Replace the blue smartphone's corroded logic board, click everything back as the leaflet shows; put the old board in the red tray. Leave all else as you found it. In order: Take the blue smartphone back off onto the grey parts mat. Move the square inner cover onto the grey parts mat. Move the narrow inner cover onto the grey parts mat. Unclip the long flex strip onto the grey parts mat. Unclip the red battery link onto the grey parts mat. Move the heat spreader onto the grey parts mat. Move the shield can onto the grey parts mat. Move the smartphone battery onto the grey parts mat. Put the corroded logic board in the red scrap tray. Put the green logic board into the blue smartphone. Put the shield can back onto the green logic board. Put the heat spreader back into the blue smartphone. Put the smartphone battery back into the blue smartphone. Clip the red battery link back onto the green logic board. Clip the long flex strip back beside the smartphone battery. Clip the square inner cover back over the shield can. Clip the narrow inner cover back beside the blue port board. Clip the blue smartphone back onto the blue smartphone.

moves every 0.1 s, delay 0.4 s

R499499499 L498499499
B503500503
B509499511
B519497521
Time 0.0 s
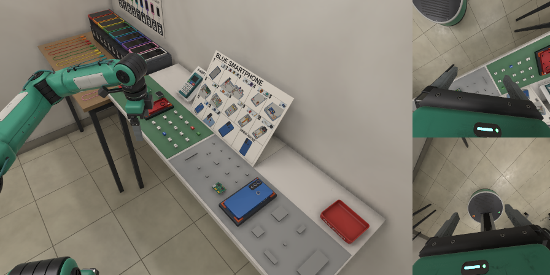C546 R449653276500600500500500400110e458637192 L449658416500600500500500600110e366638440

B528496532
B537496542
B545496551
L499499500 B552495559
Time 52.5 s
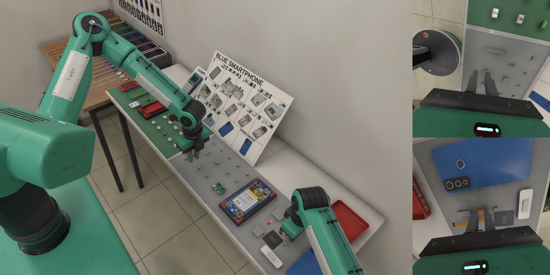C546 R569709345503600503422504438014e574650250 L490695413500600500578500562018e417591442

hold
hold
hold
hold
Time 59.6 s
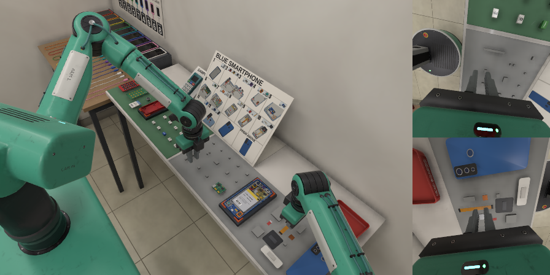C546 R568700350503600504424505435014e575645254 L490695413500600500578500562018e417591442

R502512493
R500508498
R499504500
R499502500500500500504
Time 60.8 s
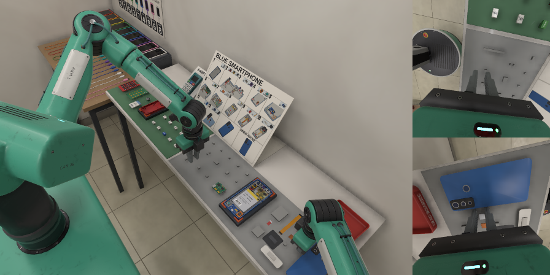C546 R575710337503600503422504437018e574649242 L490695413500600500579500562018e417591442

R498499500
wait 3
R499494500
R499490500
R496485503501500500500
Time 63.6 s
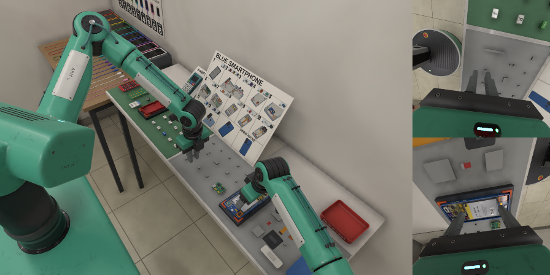C546 R536701374483596521422500437082e572654273 L490695413500600500579500562018e417591442

R500499499
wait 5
R499504499
R499508499
R499508499
R499505499
hold
R499501499
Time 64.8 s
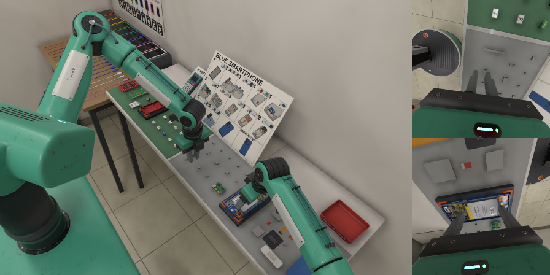C546 R536702374483596521422500437082e572654273 L490695413500600500578500562018e417591442

R499501499501500500493
hold
R500501499500500500500
hold
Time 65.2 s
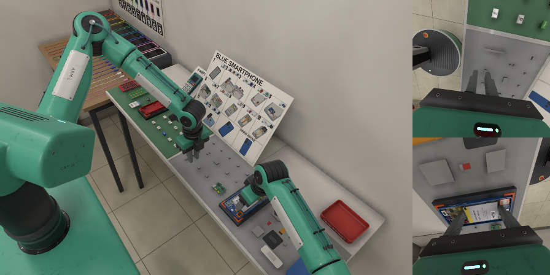C546 R536704374483596521422500437082e571655273 L490695413500600500579500562018e417591442

R500500499500500500496
R500498499
R500497499
R499496499
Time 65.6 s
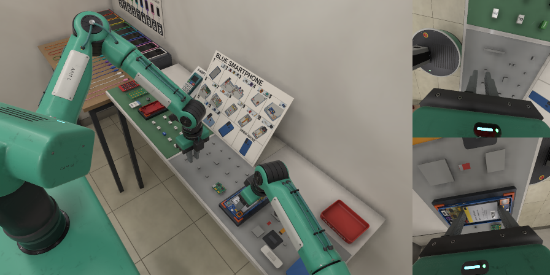C546 R536704374483596521422500437077e571656273 L490695413500600500578500562018e417591442

R499497499
hold
hold
R499495499
R500491499
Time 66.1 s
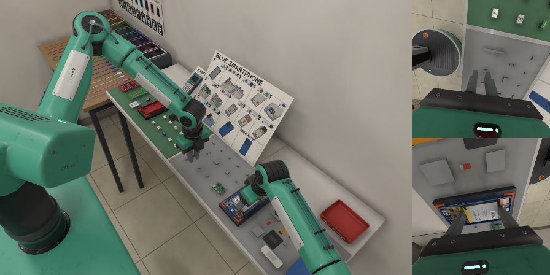C546 R536704374483596521422500437077e572655273 L490696413500600500579500562018e417591442

R503490498
R508493496
R517494493
R524495490
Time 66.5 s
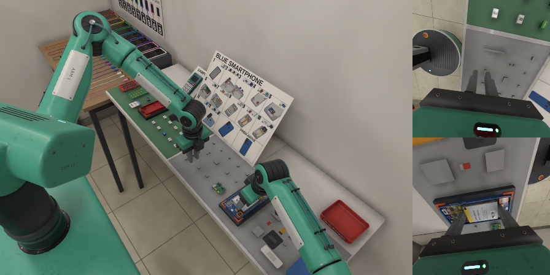C546 R536702374483596521422500437077e572655273 L490695413500600500579500562018e417591442

R528496488
R528498488e503494486
R528499488
R527500489
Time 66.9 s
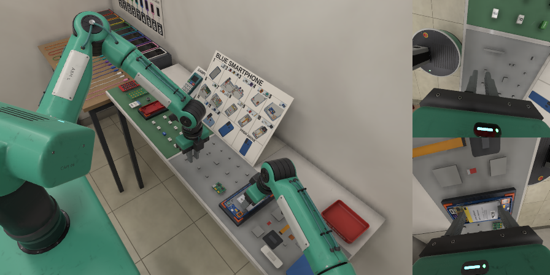C546 R541700372483596521422500437077e572654271 L490695413500600500579500562018e417591442

R527504489
R527509489
R520513491
R512514494
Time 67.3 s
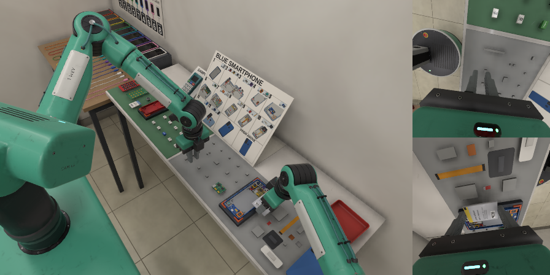C546 R553699368483596521422500437077e574652264 L490695413500600500578500562018e417591442

R505511497
R502508499
R500504500
R499502499500500499514
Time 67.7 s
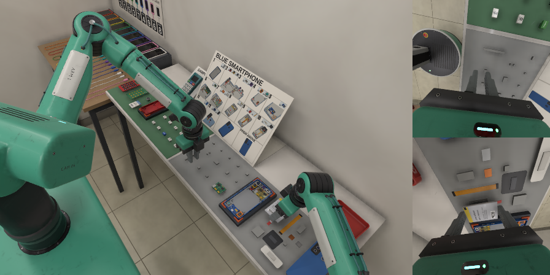C546 R563704364483596521422500437077e574653259 L490695413500600500578500562018e417591442

R499500499500500499505
R499500499500500500500
hold
hold
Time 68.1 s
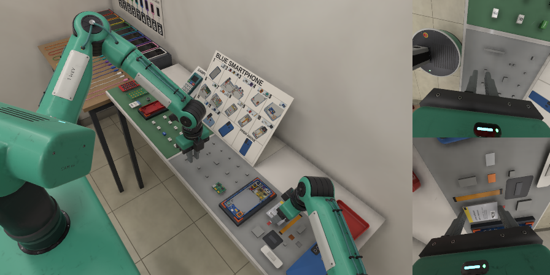C546 R564707364483596521422500438077e573655259 L490695413500600500578500562018e417591442

hold
R499494499
R498490500
R496485503499500499500
R492484507498500498460
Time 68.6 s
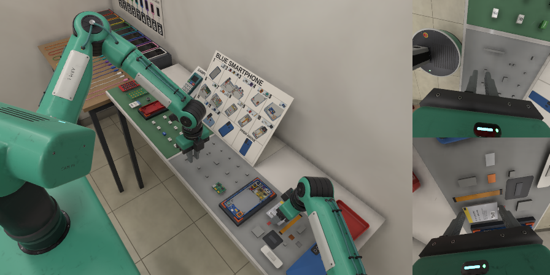C546 R564707364483596521422500438082e573655259 L490695413500600500578500562018e417591442

R485485514495500496460
R478489521493500495460e498487538
R475493525492500494465
R475497525492500494500
